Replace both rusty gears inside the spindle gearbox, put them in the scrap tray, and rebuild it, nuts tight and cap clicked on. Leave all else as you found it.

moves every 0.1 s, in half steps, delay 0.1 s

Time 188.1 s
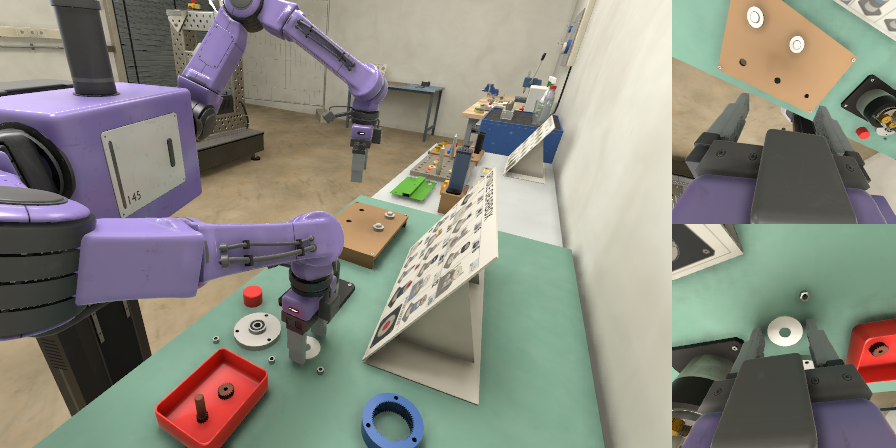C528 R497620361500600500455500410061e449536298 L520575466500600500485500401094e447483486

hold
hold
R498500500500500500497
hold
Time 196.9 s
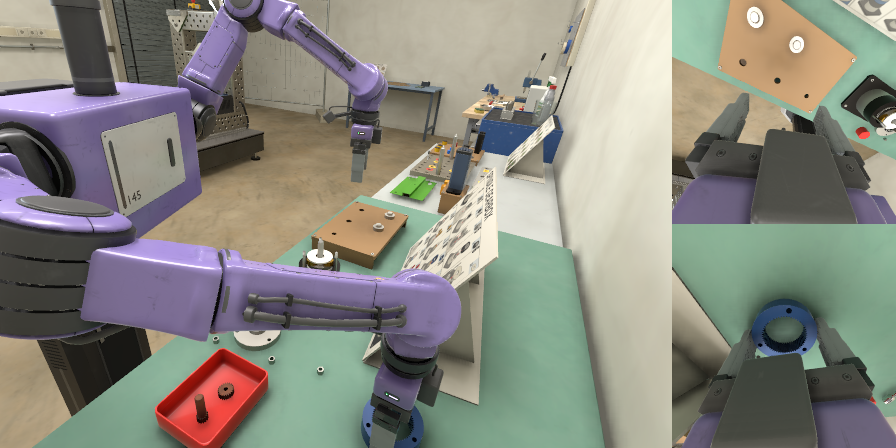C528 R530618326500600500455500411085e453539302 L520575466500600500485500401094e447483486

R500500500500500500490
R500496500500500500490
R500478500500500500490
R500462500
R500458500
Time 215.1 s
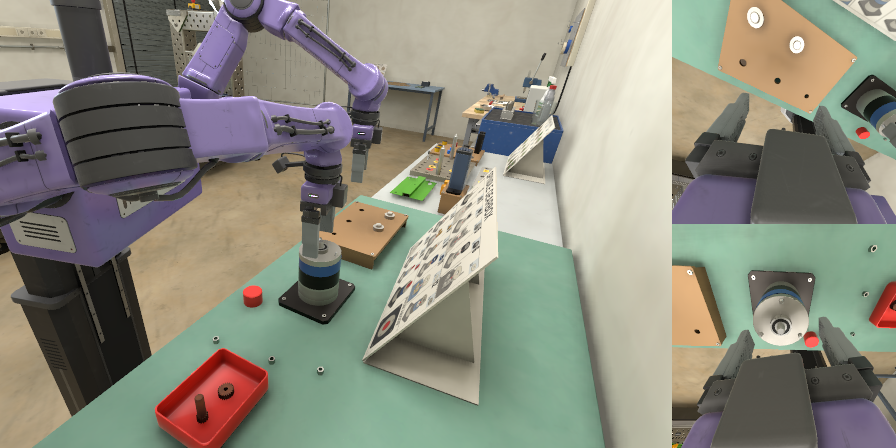C528 R497586396500600500472500404091e459520323 L520575466500600500485500401094e447483486

R411478426500608500460
R404500418500618500468
R402516418500620500500
R408540424500612502500
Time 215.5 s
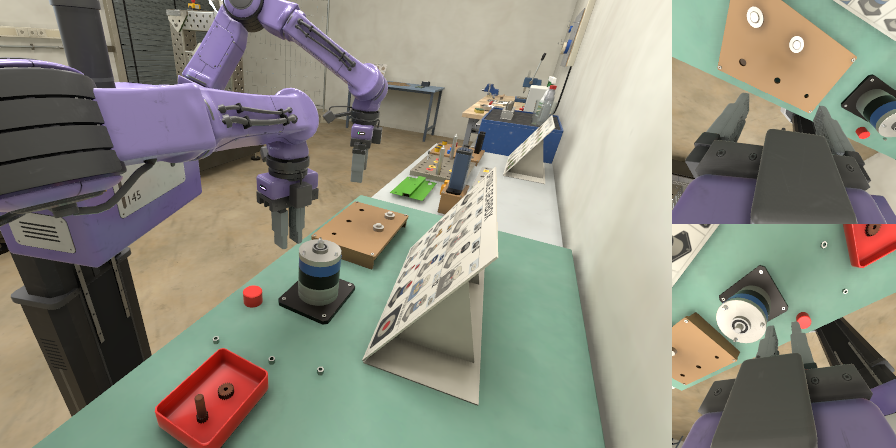C528 R485582386501600500427501431022e451518309 L520575466500600500485500401094e447483486

R413562430500604502500
R419580434500598502500e453554429
R421586436500594502500e451560435
R425588440500590502500
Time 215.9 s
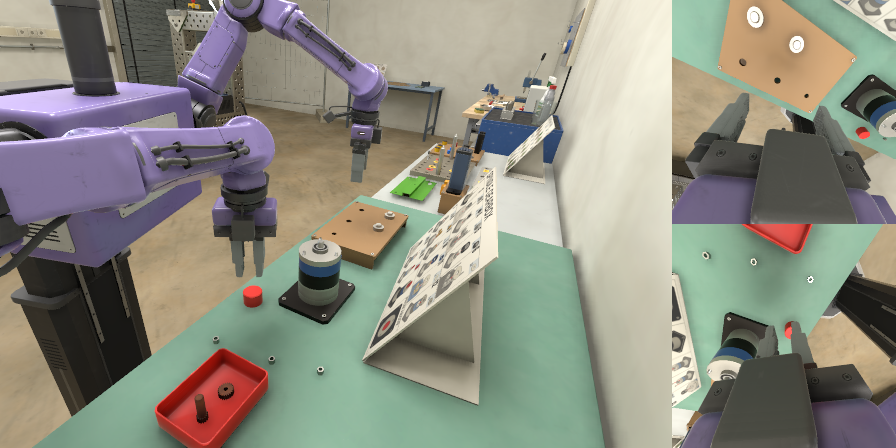C528 R468592372501600500400501495022e442524294 L520575466500600500485500401094e447483486

R429588445500584502500
R445586457500566502500
R463582471498544500500
R480566486498522500500
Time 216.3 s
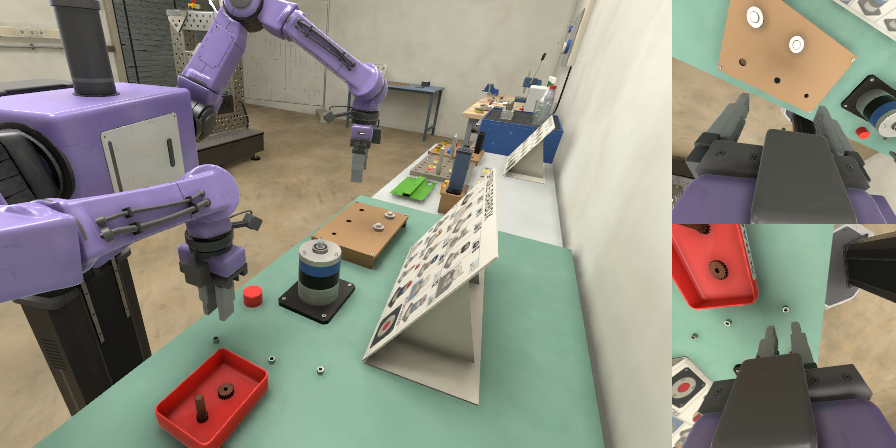C528 R457607363500600501408500540022e434534285 L520575466500600500485500401094e447483486

R492550496
R498528500
hold
hold
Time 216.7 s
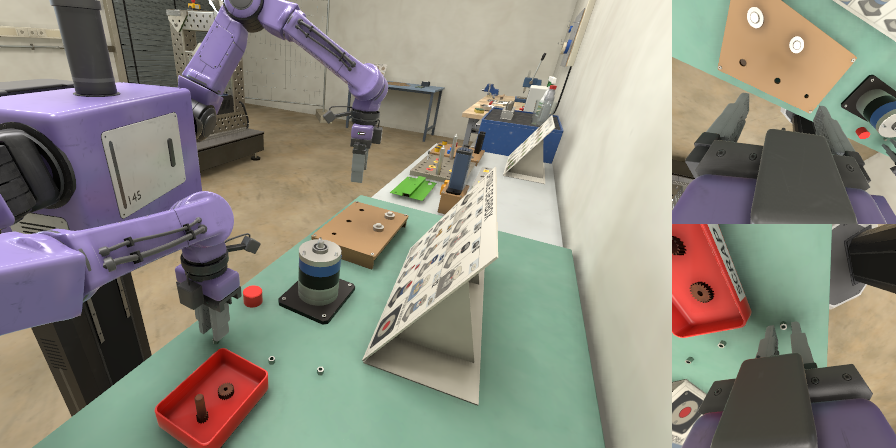C528 R456616362500600500411500546022e434538284 L520575466500600500485500401094e447483486

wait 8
R502500500
hold
R502500500
hold
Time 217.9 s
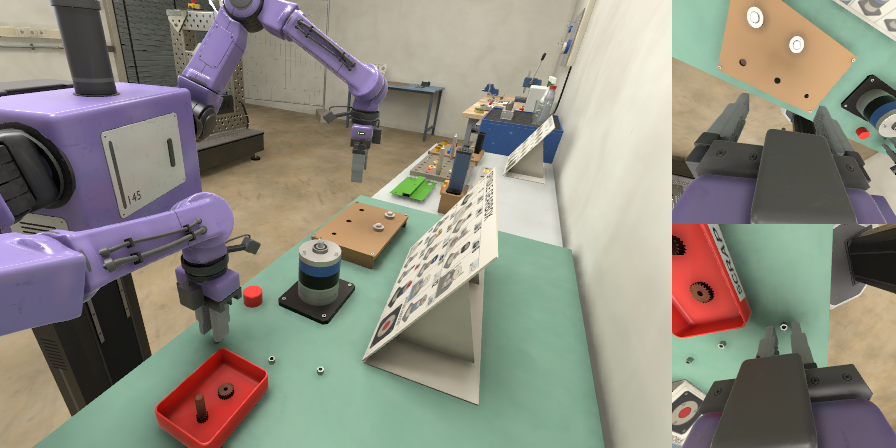C528 R456616362500600500411500546022e434538284 L520575466500600500485500401094e447483486

hold
R502518500
R502534500
R502532500
R500518500
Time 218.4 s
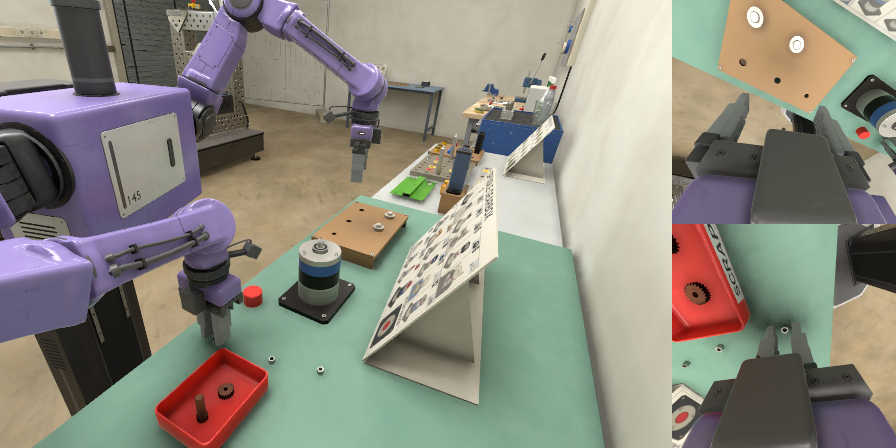C528 R456619362500600500411500546022e434539284 L520575466500600500485500401094e447483486

hold
hold
hold
R500500500500500500478
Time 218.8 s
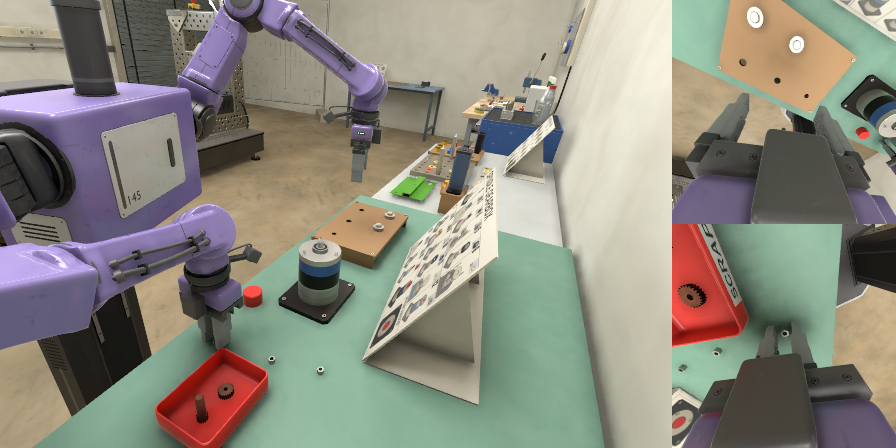C528 R456620362500600500411500546022e435540285 L520575466500600500485500401094e447483486

hold
hold
hold
R500488500
R500468500
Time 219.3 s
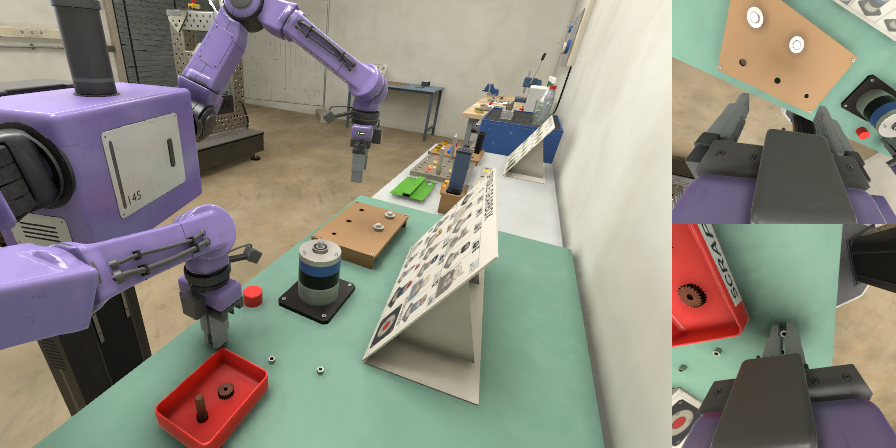C528 R456621362500600500411500546009e435540285 L520575466500600500485500401094e447483486

R500460500
R500470500
hold
hold
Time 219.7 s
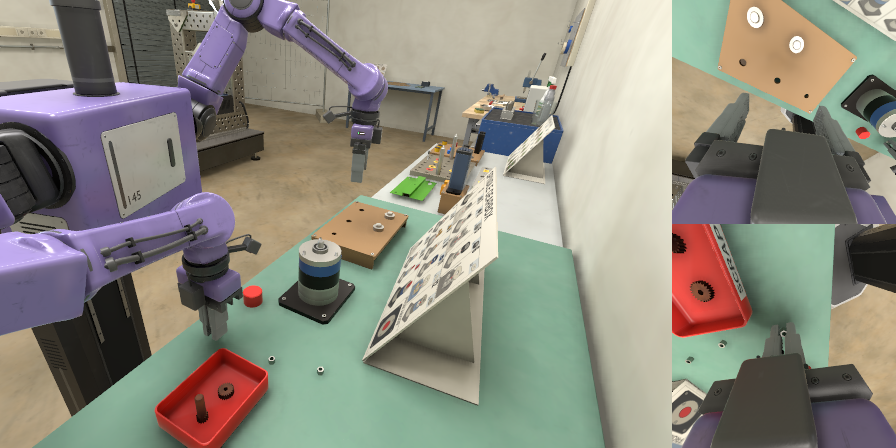C528 R456615362500600500411500546009e434538284 L520575466500600500485500401094e447483486

hold
R504470502500494500500
R510438508500484500500
R531416529500452500500e520462518
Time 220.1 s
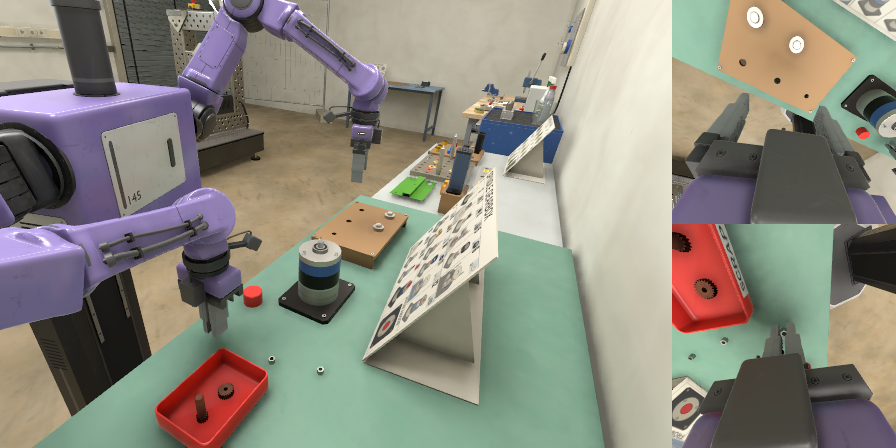C528 R457613362500600500410500544009e434537284 L520575466500600500485500401094e447483486

R553412549500416500500e545450545
R575416568500386500500e563444563
R584418576500372500500e564440575
R588422580502366500500
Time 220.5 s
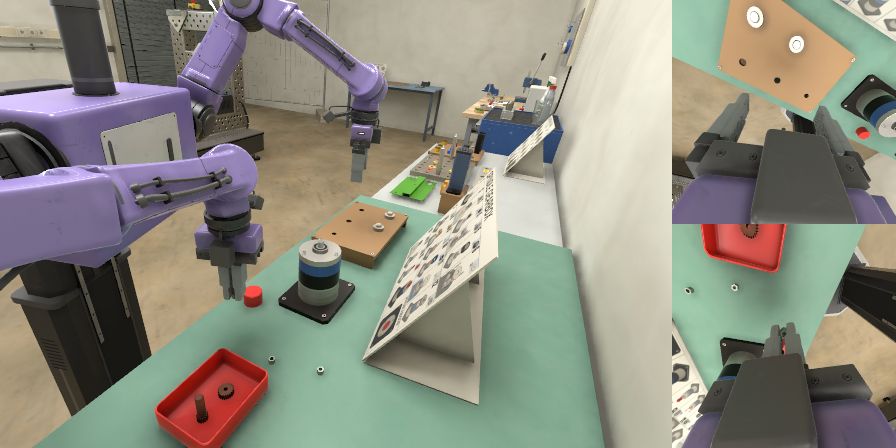C528 R466598370500600499400500496009e439529290 L520575466500600500485500401094e447483486

R588424580502362500500
R586430580502362500500
R586440578500364500500
R579472570500378498500
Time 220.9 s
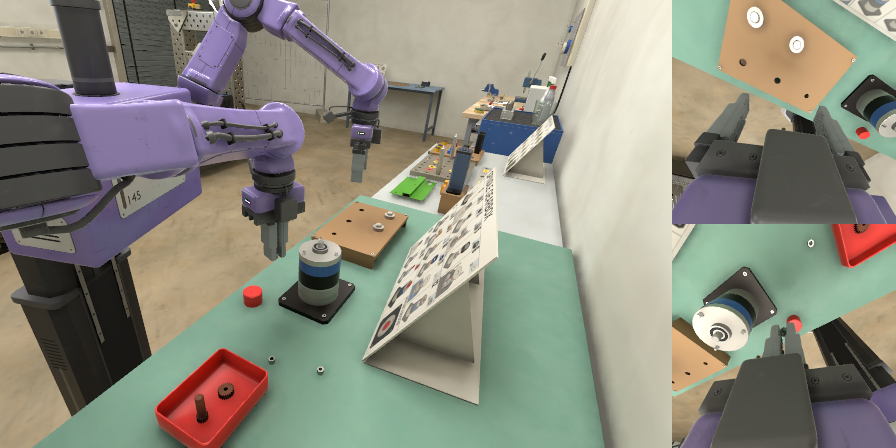C528 R481585383499600500433500425009e449519304 L520575466500600500485500401094e447483486

R565504557500398498500
R541530537502434498500
R520538516
R506534502
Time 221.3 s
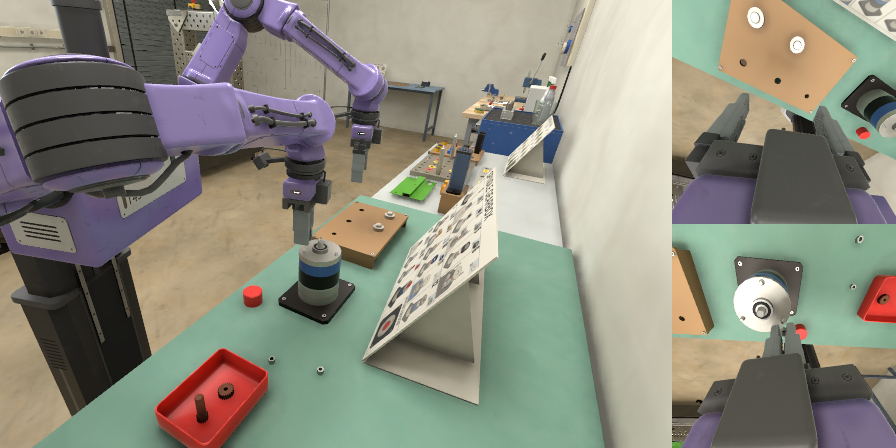C528 R491585393500600500482500402009e456517317 L520575466500600500485500401094e447483486

R500528498500498500500
R500520498
R500514500
hold
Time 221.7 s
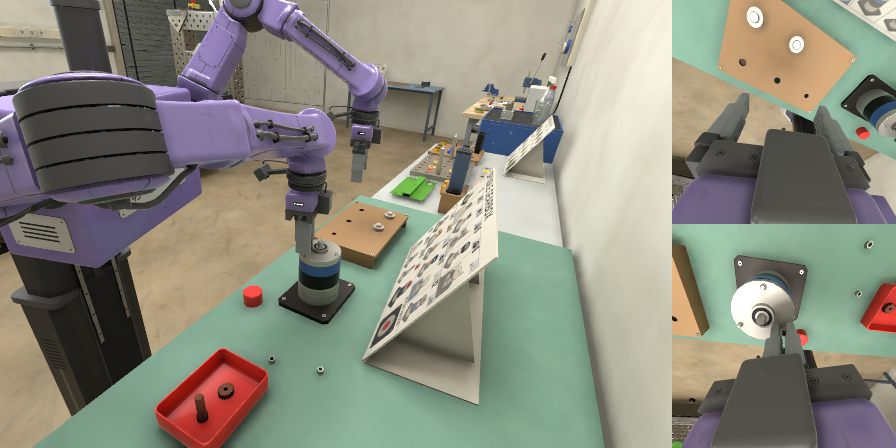C528 R492590393500600500484500401009e457520318 L520575466500600500485500401094e447483486

hold
hold
R502502500500546500500
R502502500500594500500
R502502500500632500500
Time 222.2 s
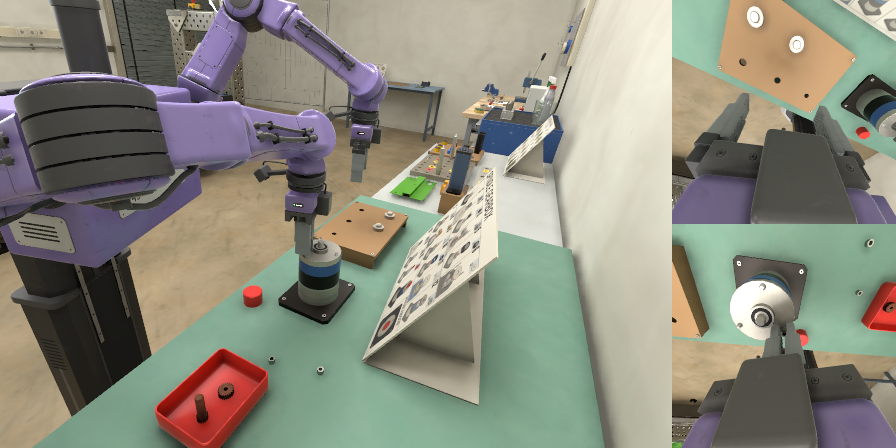C528 R491590393500600500479500402009e457520318 L519575466500600500485500401094e447483486

R502504500500644500500
R502502500500646500500e504518494
R502502500500644500500
R502502500500644500500
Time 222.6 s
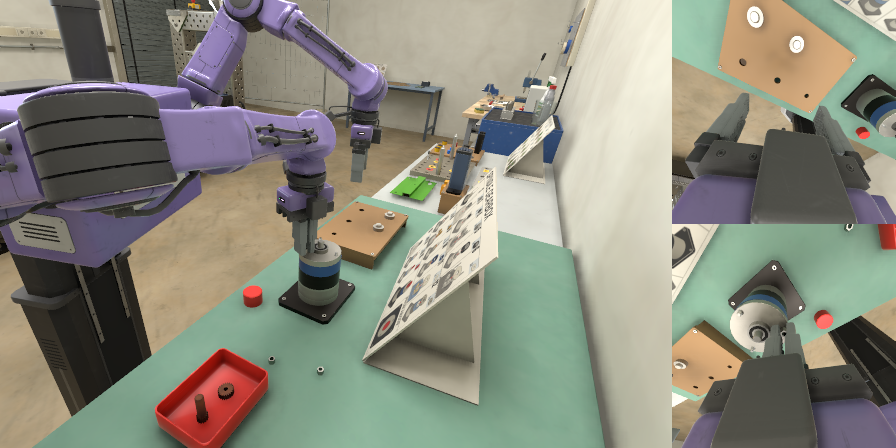C528 R492590393500600500415500447009e458522317 L520575466500600500485500401094e447483486

R502502500500644500500
R502502500500646498500
R502502500500646500500
R502502500500646500500
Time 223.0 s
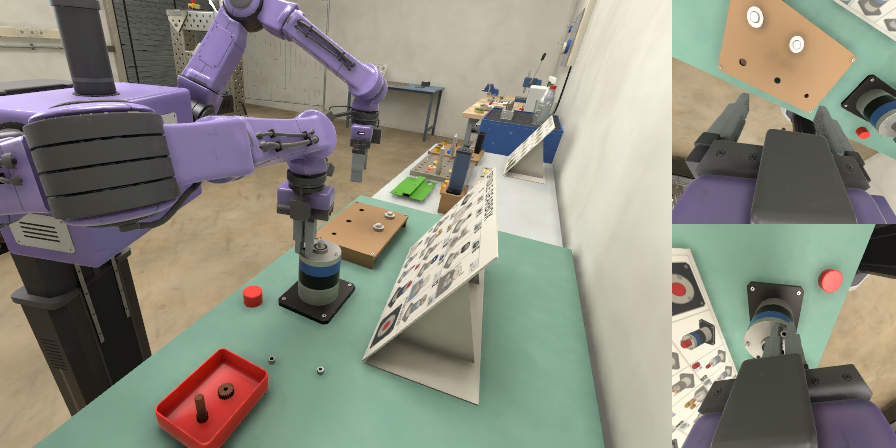C528 R492590393500600500404500529009e458525317 L520575466500600500485500401094e447483486

R502502500500644500500
R502502498500644500500e504524494
R502502498500644500500
R500502498500646500500
